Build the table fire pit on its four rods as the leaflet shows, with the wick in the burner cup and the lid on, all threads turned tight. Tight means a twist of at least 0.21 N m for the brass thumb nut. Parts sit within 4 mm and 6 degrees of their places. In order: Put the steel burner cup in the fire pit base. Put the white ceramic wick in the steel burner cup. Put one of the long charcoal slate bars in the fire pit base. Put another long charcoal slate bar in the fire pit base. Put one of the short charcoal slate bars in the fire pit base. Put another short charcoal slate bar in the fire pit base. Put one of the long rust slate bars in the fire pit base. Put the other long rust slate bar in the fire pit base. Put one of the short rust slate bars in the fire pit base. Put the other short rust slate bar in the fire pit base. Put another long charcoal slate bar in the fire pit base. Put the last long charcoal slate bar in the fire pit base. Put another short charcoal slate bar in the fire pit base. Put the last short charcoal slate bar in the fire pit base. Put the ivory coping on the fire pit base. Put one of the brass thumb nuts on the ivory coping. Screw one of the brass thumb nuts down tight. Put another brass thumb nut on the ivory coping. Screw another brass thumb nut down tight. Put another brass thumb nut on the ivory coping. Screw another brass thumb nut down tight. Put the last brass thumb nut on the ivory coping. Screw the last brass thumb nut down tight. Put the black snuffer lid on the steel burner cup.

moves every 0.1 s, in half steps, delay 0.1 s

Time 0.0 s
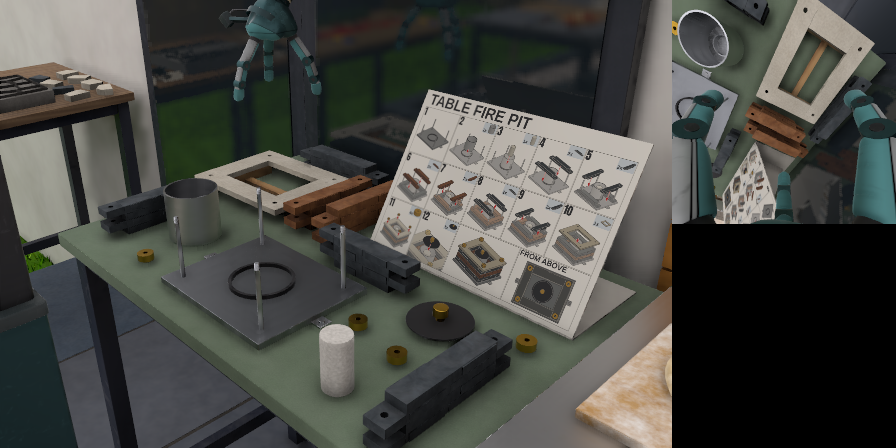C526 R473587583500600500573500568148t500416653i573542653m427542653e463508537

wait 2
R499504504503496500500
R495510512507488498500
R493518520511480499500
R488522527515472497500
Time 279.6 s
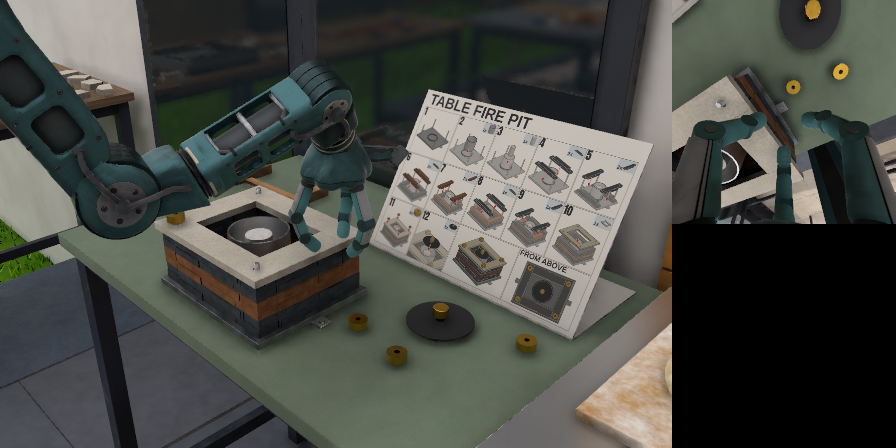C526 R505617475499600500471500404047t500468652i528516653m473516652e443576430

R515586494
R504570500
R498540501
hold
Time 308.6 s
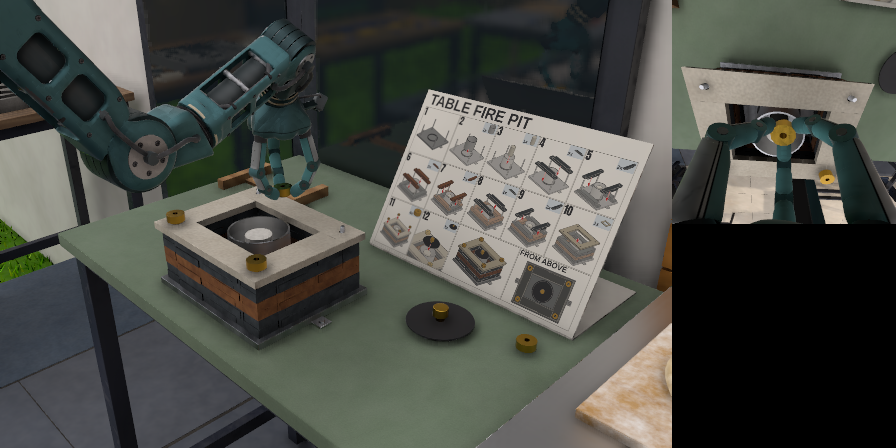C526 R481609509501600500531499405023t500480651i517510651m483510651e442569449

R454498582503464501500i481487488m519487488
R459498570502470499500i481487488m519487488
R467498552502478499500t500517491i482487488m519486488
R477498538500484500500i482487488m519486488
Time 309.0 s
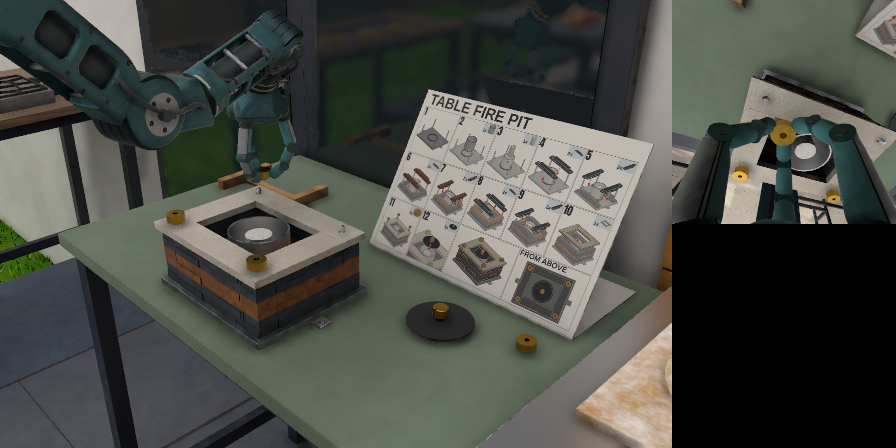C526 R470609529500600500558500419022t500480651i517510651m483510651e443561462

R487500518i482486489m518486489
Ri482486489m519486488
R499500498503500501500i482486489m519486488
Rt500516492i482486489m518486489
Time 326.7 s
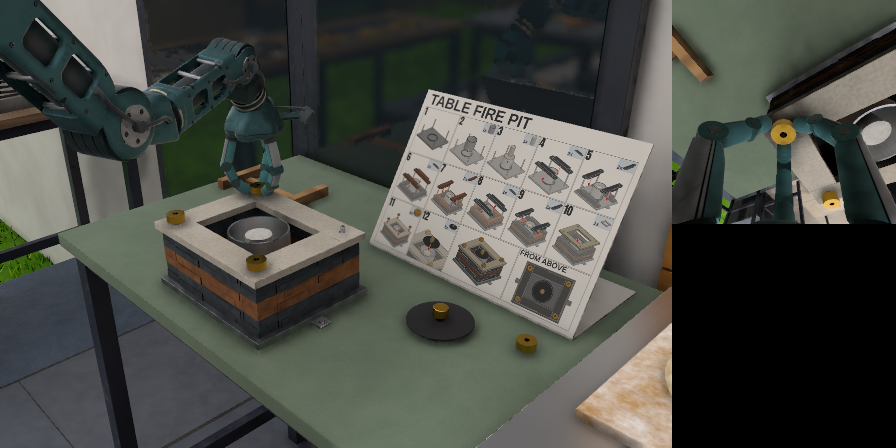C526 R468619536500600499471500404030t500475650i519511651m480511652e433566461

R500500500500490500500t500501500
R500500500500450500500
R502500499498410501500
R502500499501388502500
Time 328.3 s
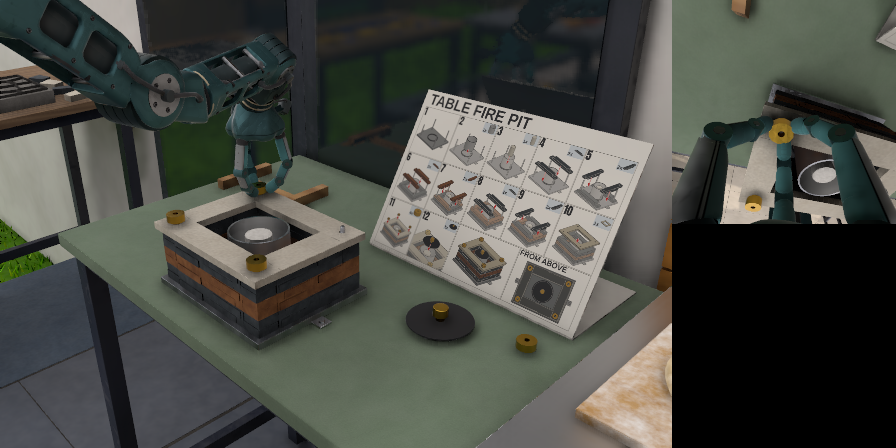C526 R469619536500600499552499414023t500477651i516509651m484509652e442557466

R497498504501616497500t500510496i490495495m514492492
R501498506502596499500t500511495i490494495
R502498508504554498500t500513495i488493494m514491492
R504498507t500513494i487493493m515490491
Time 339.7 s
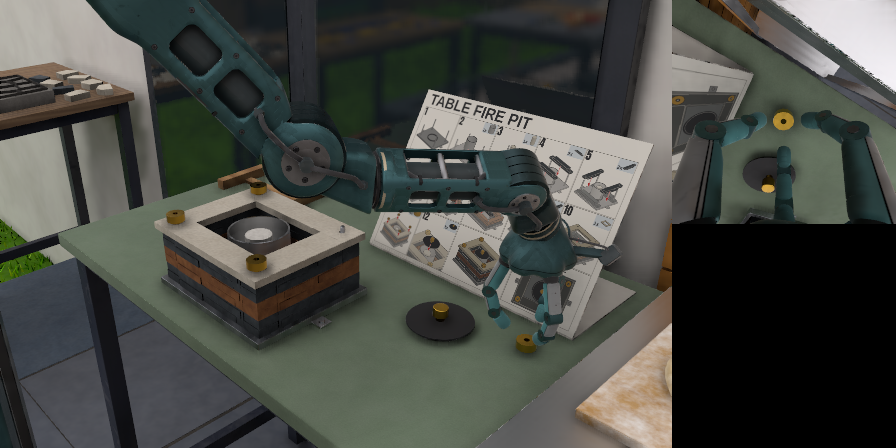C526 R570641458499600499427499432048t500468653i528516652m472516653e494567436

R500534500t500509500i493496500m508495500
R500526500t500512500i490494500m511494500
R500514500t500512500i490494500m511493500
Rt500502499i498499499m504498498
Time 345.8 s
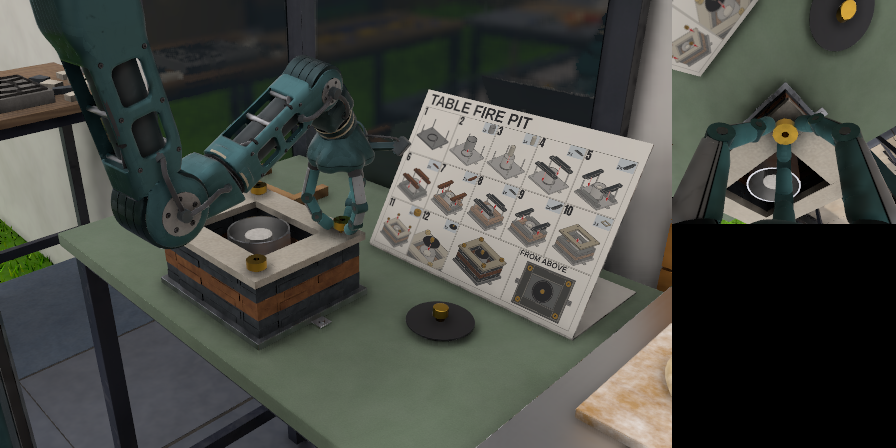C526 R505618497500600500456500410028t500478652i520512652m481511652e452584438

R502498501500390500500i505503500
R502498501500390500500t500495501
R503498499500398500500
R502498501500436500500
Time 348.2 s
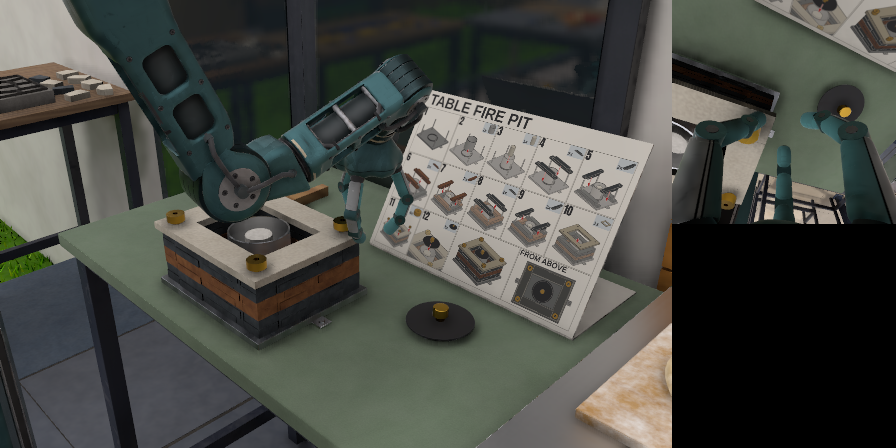C526 R515618490500600500556500417046t500468653i527516653m473515652e470579444

R441500487t500499500
R450502517
R483502543t500497501
R516502552
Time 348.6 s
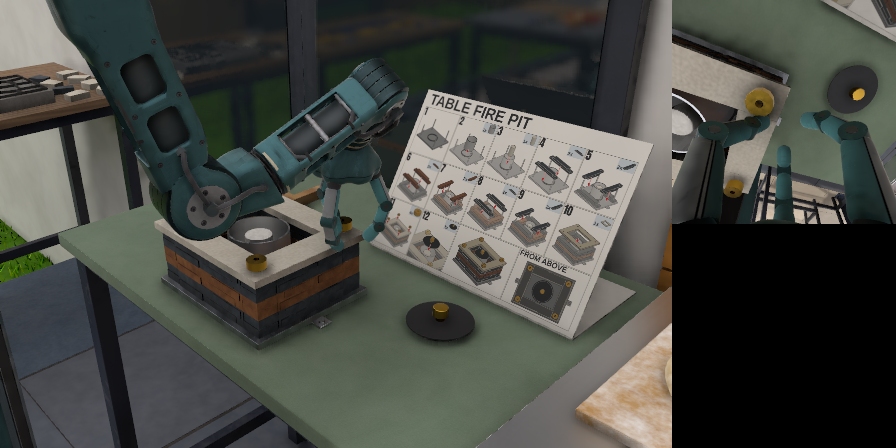C526 R505618486500600500556500417044t500471652i527516653m473515652e462582440

R546498540
R566500518t500501500
R555502481
R527500455t500507498
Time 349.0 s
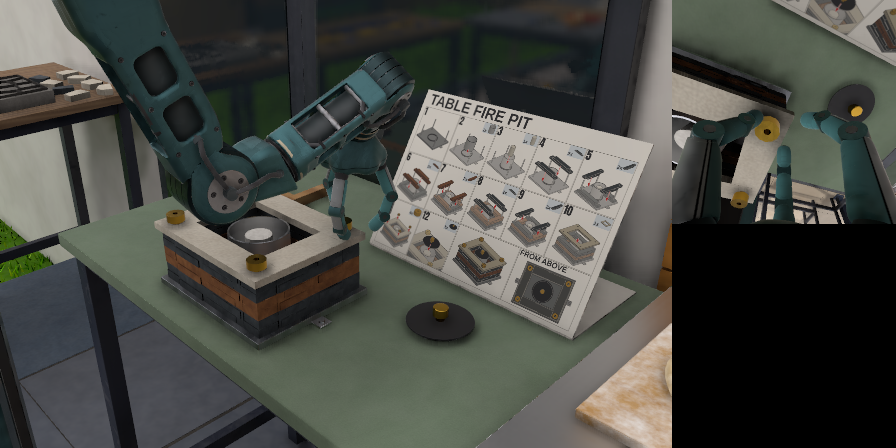C526 R511618494500600500556500417049t500463654i527516653m473515652e468579445

R487498447t500506498
R455500456
R440500484
R448502516t500498501
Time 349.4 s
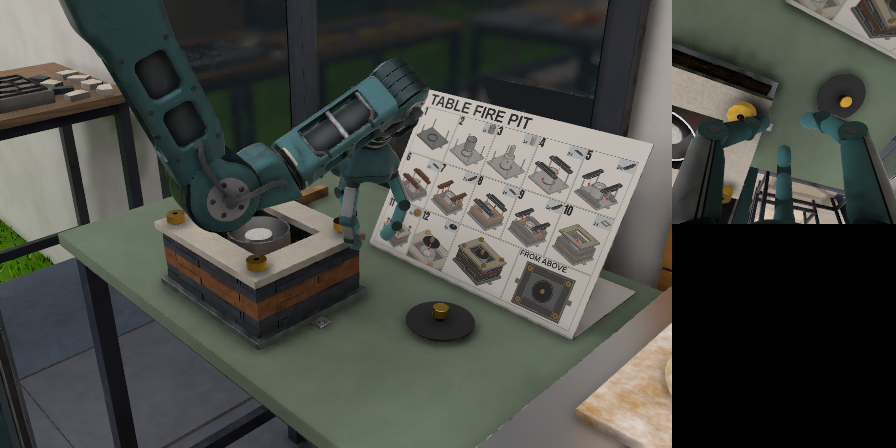C526 R512618486500600501555500417043t500473651i527516653m473515652e466580441

R483502543t500497501
R518502551
R547500538t500497501
R566500518
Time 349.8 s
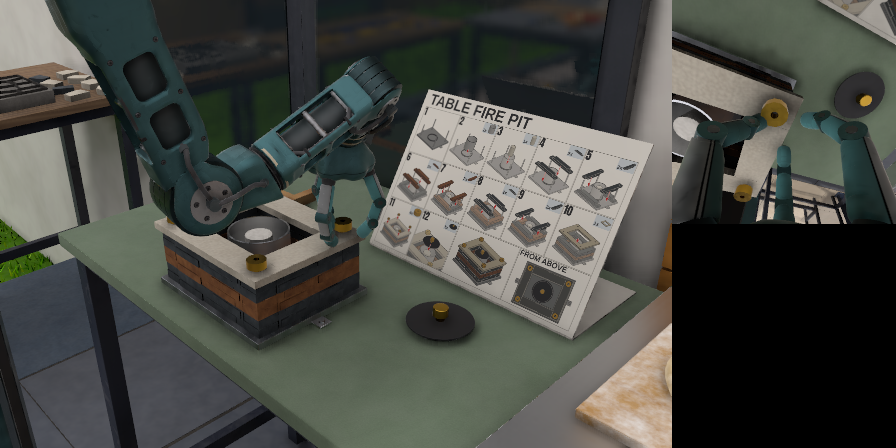C526 R505618491499600500556500417046t500468653i527516653m473515652e463581442

R554502483
R529500456t500507498
R487500447t500506499
R453498455t500505499
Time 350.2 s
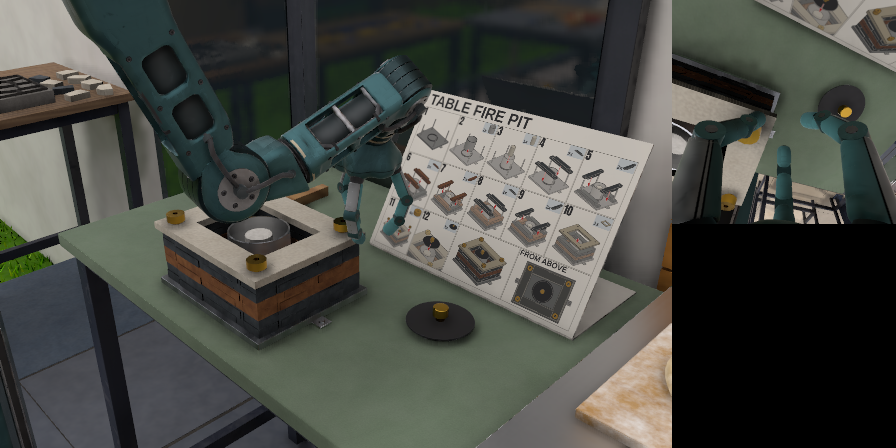C526 R515618491500600500556500417047t500467653i527516653m473515652e469579444

R440500484
R448502516t500497500
R483502543t500497501
R516502552t500497501
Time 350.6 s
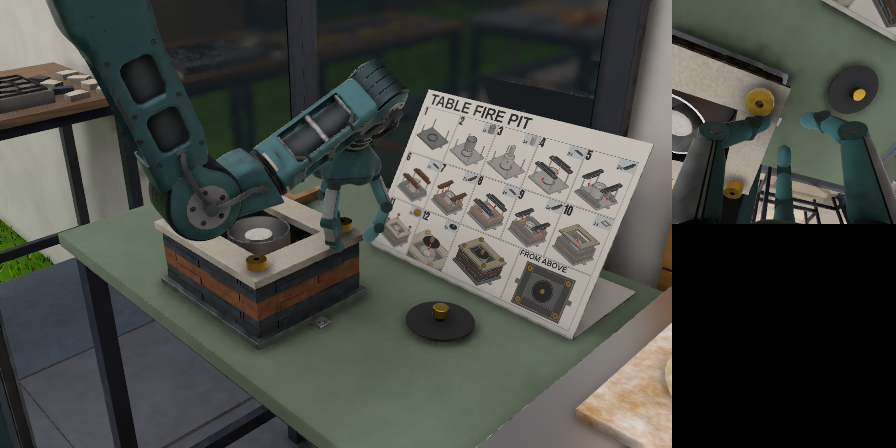C526 R505618486500600500556500417043t500472652i527516653m473515652e462582440

R539500548t500497501
R548500537
R511500520
R469500507t500502499
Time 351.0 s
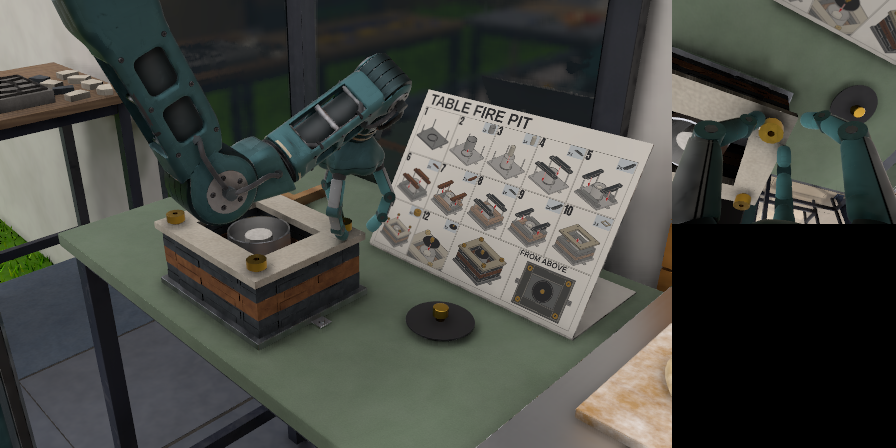C526 R510618496500600500556500417047t500467653i527516653m473515652e467579445

R461500501
R478498500
hold
hold
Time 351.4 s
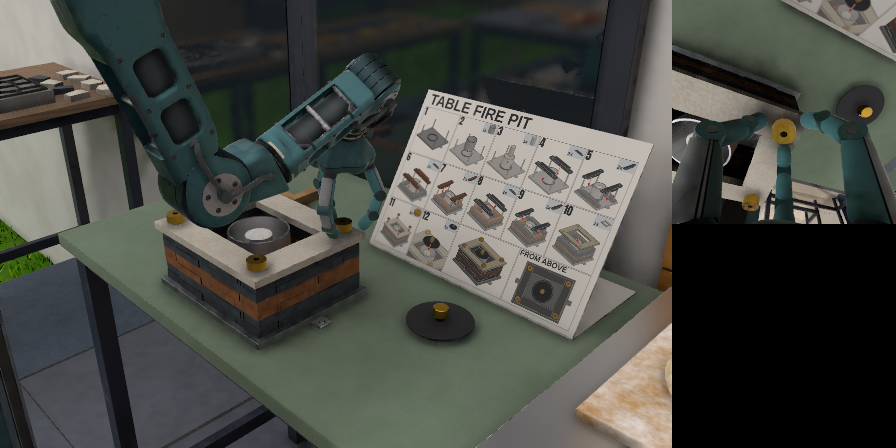C526 R505618497500600500556500417046t500469652i527516653m473515652e464580444

hold
hold
R501500498
hold
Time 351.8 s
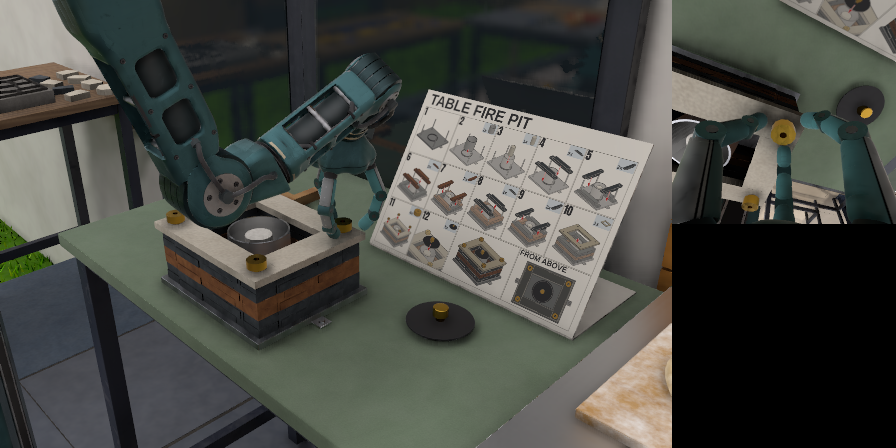C526 R505619497500600500556500417046t500469652i527516653m473515652e464580444

hold
hold
hold
R535500488
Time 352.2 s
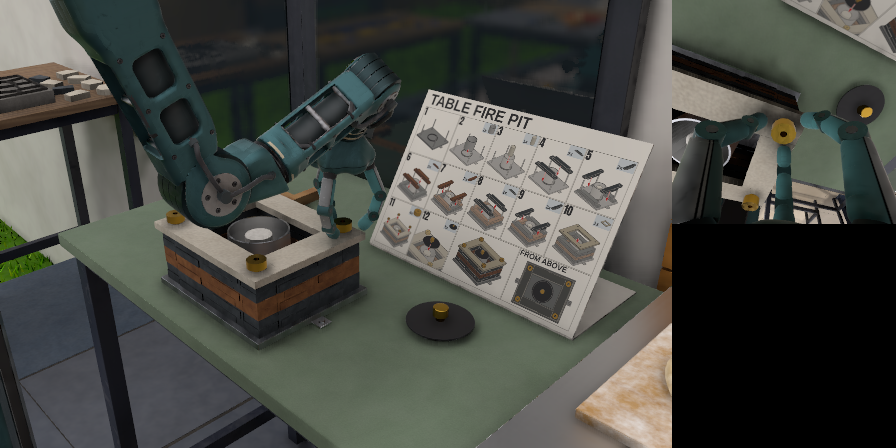C526 R505619497500600500556500417046t500469652i527516653m473515652e464580444

R562498475
R556498462
R524500451
R484502448t500504500
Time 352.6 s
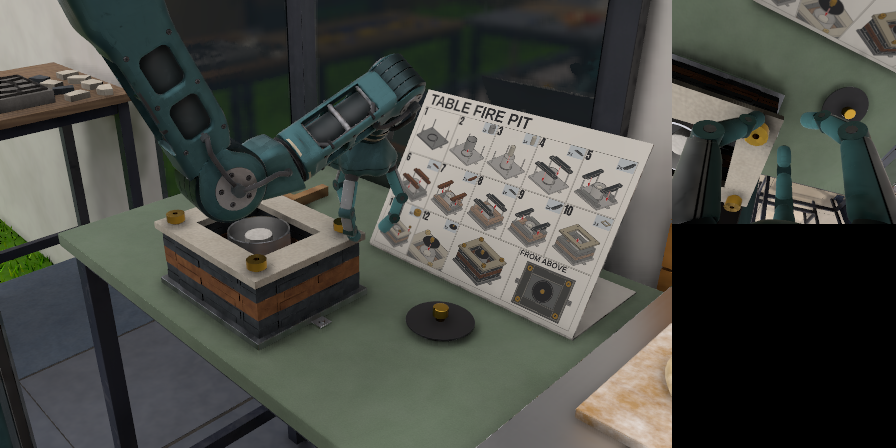C526 R514618493500600501556500417048t500465653i527516653m473515652e470578444

R455500456t500504500
R440502484t500501500
R446502515
R478500543t500498500
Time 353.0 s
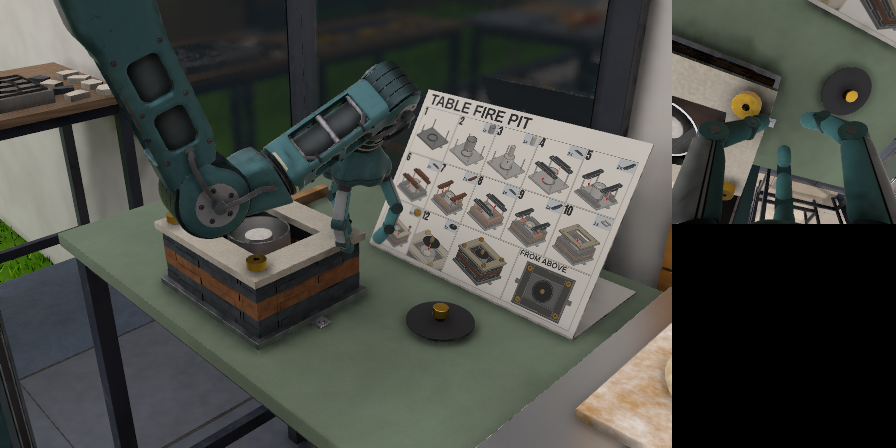C526 R509618485500600501556501417044t500471652i527516653m473515652e463581440

R515502554t500497501
R546500540
R568500519
R554502483
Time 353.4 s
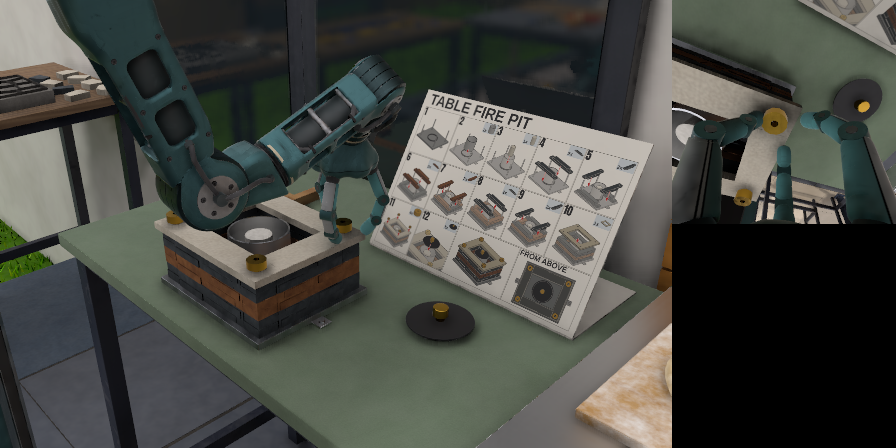C526 R507618493500600500557500418049t500463654i527516653m473515652e466580444

R527502455t500507498
R485500446t500505498
R453498455t500504498
R440498484
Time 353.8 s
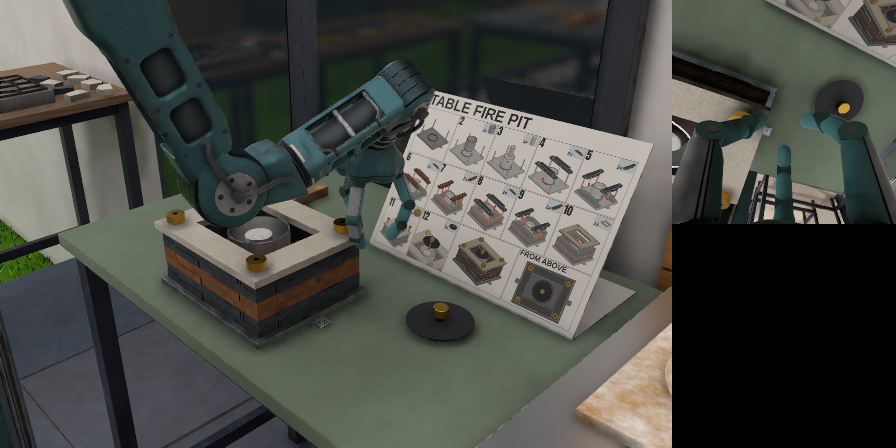C526 R514619488500600501555500417045t500470652i527516653m473515652e468580442

R450502517t500498501
R483502543t500498501
R516502552t500498501
R539500548t500497501
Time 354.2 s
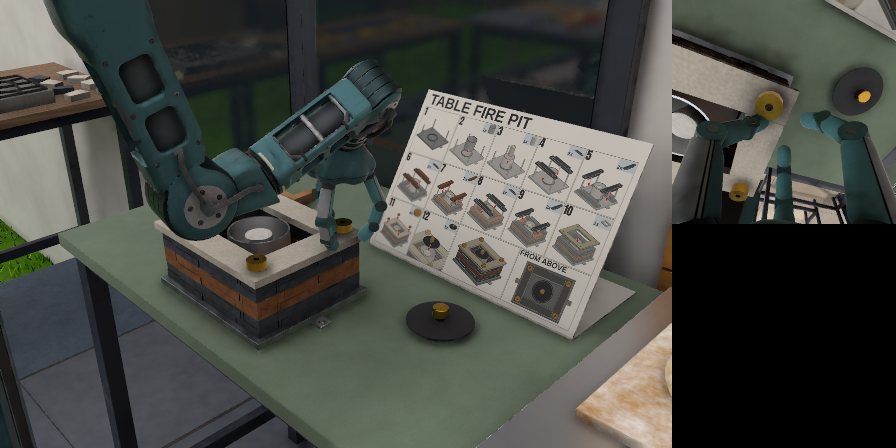C526 R505619488500600500556500417044t500471651i527516653m473515652e462581440

R549500539
R511502522
R468500509t500503500
R461498499t500501500
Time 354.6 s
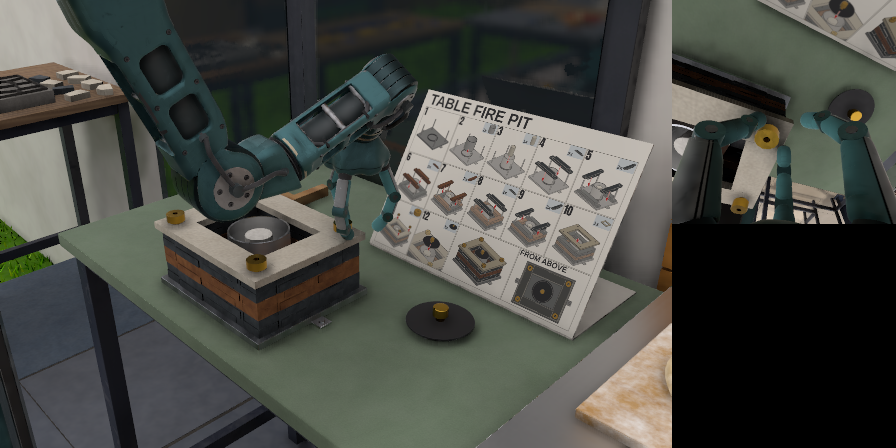C526 R510619497500600500556500417046t500468653i527516653m473515652e467579445

R479498498
hold
hold
hold
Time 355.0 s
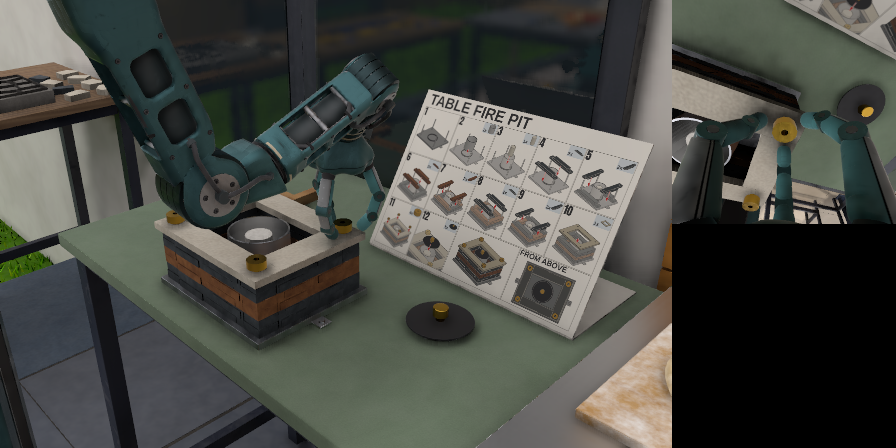C526 R505619496500600500556500417046t500469653i527516653m473515652e464580444

hold
R535498493
R565496483
R562498465
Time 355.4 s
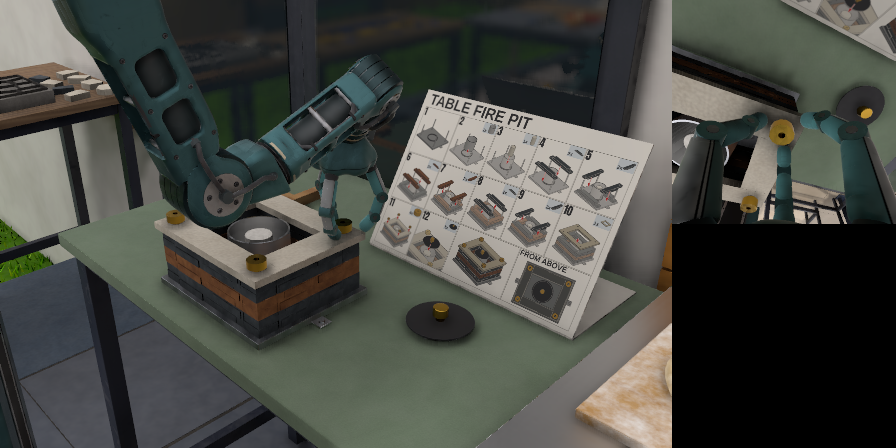C526 R507619496500600500556500417046t500469653i527516653m473515652e466580445

R529502449
R483502446
R449498456
R433500484
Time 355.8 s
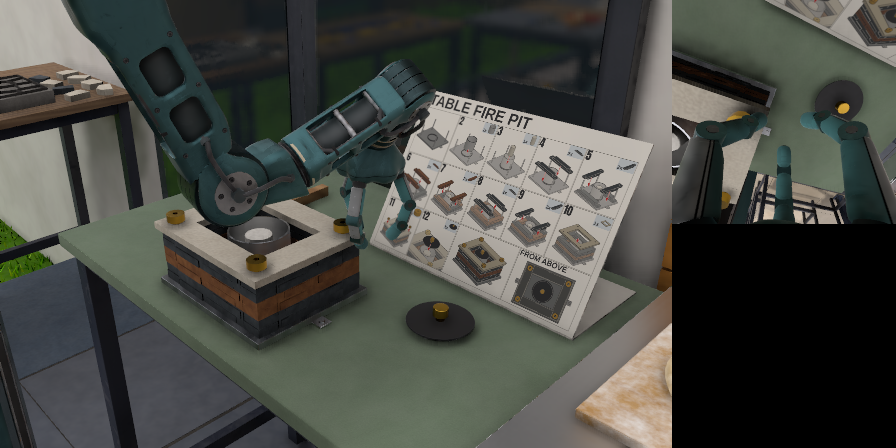C526 R515619488500600501556500417045t500470652i527516653m473515652e468579442

R441500517t500497501
R479500547
R520502558
R554502543
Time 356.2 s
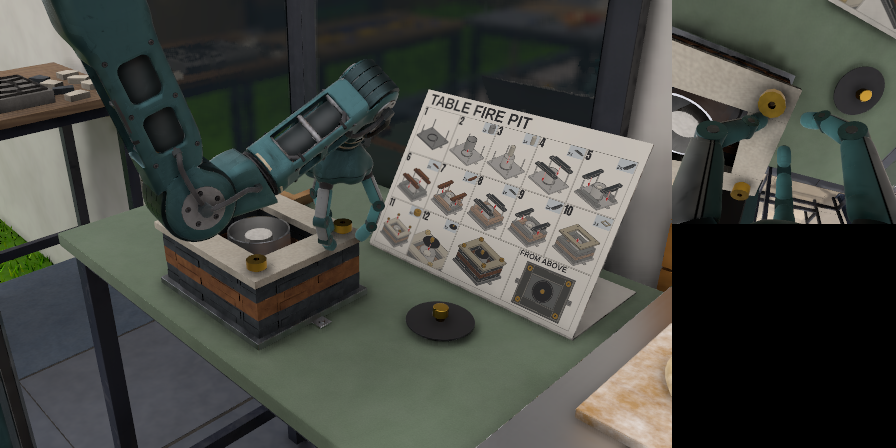C526 R504619489501600500556500417046t500469653i527516653m473515652e461582440

R570500518t500502499
R555498481
R524498451t500504499
R482498443t500501500
